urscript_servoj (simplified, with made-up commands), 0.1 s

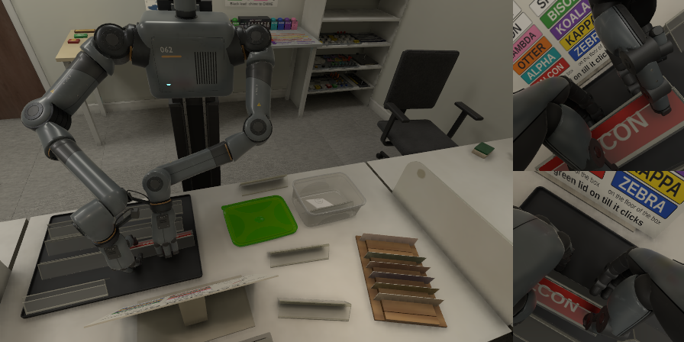R joints 36 51 -54 89 68 -71 38, 518 -214 41, -60 13 -79, 80 10 -59, 27, tips 16 24 124, 25 63 124, 6 70 124, -13 41 61. L joints 49 6 -83 74 14 -76 97, 512 -133 29, -5 -1 -100, -99 -11 5, 60, tips 17 16 121, 25 -61 124, 6 -61 125, -14 -62 121. Torso joints 700. Base. Camera 1024 0 814, -71 20 -68, 21 98 7
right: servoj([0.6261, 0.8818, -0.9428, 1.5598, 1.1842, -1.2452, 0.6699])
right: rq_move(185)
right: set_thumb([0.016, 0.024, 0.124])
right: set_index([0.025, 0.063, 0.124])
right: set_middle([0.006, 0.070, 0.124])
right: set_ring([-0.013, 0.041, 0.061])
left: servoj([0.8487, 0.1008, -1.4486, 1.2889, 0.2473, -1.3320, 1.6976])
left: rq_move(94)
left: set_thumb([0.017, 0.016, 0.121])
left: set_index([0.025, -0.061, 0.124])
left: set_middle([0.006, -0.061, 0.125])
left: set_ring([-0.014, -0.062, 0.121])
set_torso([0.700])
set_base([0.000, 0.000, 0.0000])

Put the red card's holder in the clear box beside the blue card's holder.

right: servoj([0.6263, 0.8795, -0.9439, 1.5567, 1.1848, -1.2446, 0.6688])
right: rq_move(224)
right: set_thumb([0.018, 0.030, 0.122])
right: set_index([0.025, 0.061, 0.124])
right: set_middle([0.006, 0.068, 0.123])
left: servoj([0.8413, 0.0910, -1.4561, 1.2651, 0.2416, -1.3144, 1.7018])
left: rq_move(95)
left: set_middle([0.006, -0.062, 0.125])
